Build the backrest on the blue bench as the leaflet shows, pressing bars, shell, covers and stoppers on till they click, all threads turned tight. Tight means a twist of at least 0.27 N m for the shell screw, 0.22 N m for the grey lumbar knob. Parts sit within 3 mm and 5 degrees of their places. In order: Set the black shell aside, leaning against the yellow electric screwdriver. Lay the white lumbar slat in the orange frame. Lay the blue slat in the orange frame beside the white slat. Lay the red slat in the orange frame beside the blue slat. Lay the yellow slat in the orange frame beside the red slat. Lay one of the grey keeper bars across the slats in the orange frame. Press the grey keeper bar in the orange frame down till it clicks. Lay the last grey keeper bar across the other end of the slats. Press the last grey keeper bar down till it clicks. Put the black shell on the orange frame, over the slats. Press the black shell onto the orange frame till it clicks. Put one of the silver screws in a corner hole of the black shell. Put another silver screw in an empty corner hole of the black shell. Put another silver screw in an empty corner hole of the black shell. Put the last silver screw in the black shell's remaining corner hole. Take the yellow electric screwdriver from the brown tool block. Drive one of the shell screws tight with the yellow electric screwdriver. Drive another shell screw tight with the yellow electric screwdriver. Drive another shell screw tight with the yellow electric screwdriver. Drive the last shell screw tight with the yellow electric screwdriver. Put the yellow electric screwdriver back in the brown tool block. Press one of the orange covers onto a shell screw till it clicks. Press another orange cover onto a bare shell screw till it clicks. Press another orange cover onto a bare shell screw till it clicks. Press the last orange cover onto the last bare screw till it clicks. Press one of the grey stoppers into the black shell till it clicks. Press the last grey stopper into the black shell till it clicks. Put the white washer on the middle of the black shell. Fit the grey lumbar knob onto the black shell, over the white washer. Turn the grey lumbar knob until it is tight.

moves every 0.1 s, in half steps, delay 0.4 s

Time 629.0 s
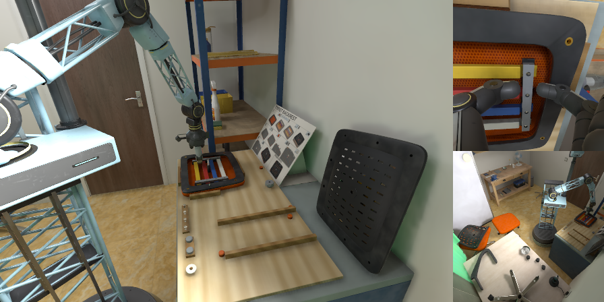C525 R457634518499600509482491598023t500476658i530624657m500522660r470624658e420466464

R497502502t500503500m500495500
R496508500t500503500m500495500
R502512499t500504500m500495500
R502512499t500504500m500495500
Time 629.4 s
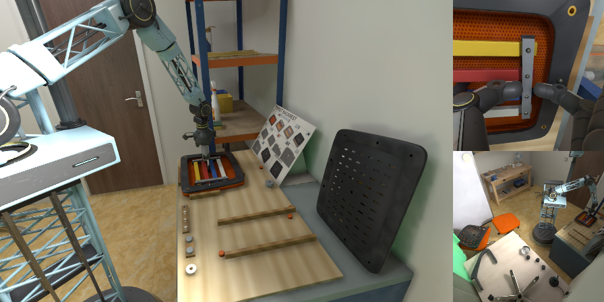C525 R466634520497599511483489598014t500480658i530623659m500517660r470625657e427469461

R499512498t500503501m500495500
R499516498t500503501e500512507
R499520498t500503501m500500501e500512507
R499522498e504516507
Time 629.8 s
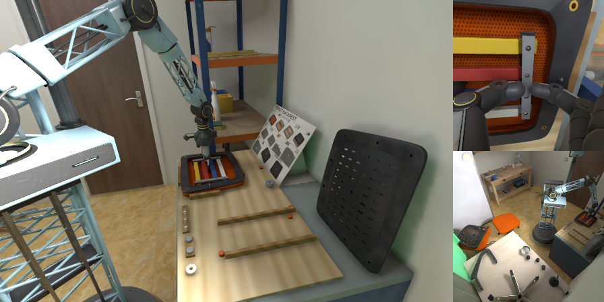C525 R466635521498599511483488598005t500484657i530623659m500512660r470625657e427470461

Rt500503501m500500501e506516506
R498520501m500501501
R498508501
R499496503t500496502i500503497m500504501
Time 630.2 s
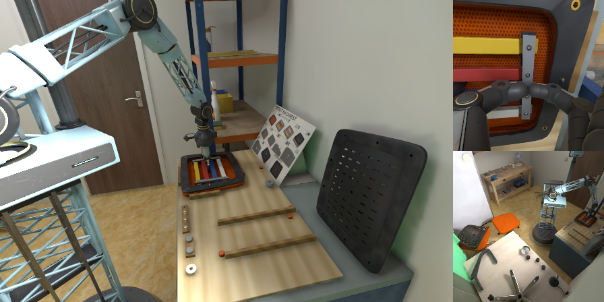C525 R466635520498599512483488598000t500486657i530623659m500509659r470625657e427471462

R499484503t500491502m500508501
R498476501t500489502
R497480499t500494500m500504500
Rt500498500
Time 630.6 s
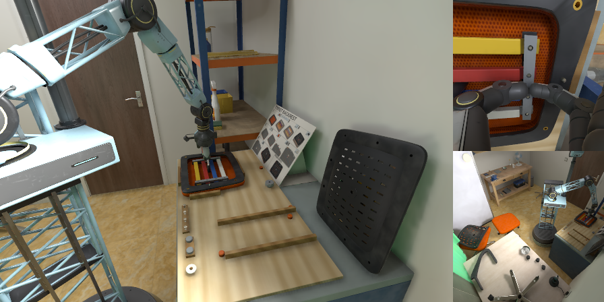C525 R466635520498599512483488598000t500488656i530623659m500511659r470625657e427471462

Rm500499500
Rt500501500
hold
R500482500
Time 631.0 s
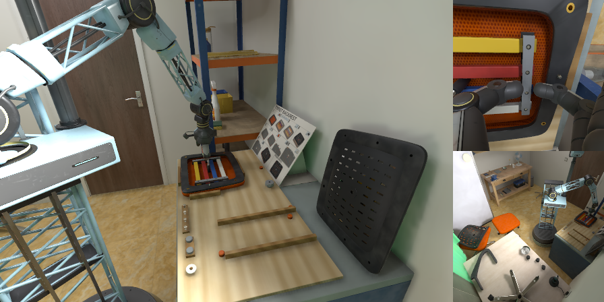C525 R466632520498599512483488598015t500480658i530623659m500518660r470625657e426468461

R500452500
R500418500
R498396497e468430470
R496386498e462426467
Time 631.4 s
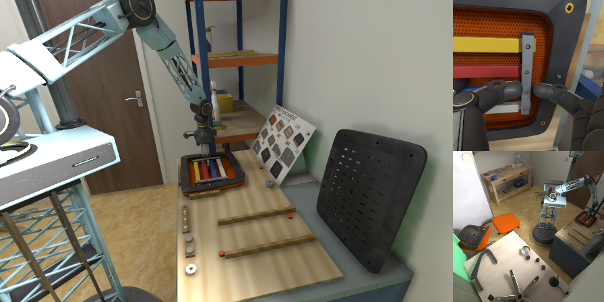C525 R466632520498599512483488598015t500480658i530622659m500517660r470625657e426468461

R492382498e458424465
R480400498e460436468
R465436493e464452479
R463498492e481486500
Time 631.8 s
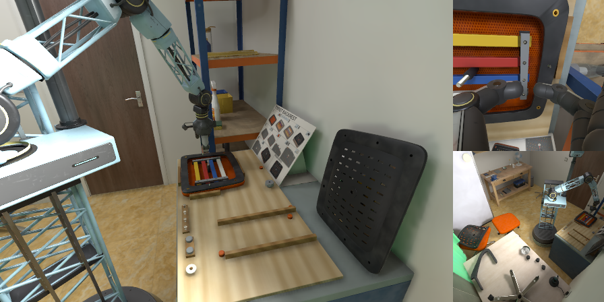C525 R466621521498599512483488598014t500480658i530622659m500517660r470625657e422458457

R474562495e507528524
R489606497e527560537
R497618499e535572540
R499604498e532566534
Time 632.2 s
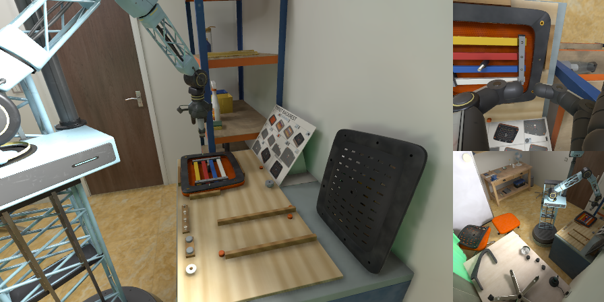C525 R462598520498599512483488598014t500480658i530622659m500517660r470625657e414445450

R496586498e528558528
R497558499e519540517
R500528500e509520507
R500504500e503502501
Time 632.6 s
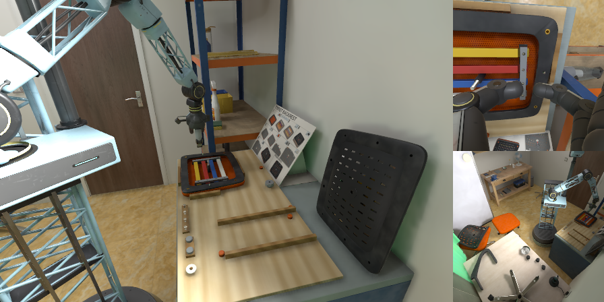C525 R459615519497599511483489598014t500480658i530622659m500517660r470625657e418454456

Re500498500
hold
hold
Rt500492508i500499501m500509508r500495504
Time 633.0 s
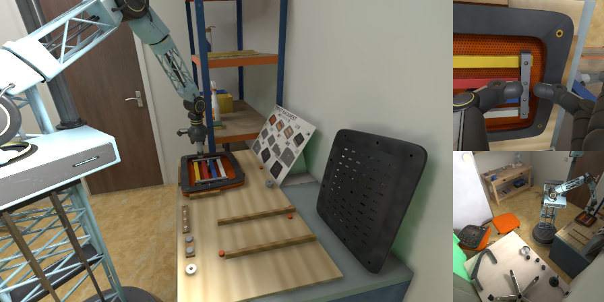C525 R458628519497599511483489598014t500480658i530622659m500517660r470625657e422463460

Rt500472519i500488509m500531519r500485512
Rt500445521i500481514m500550520r500474518
Rt500441513i500473516m500558511r500471517
Rt500450501i500479511r500478511
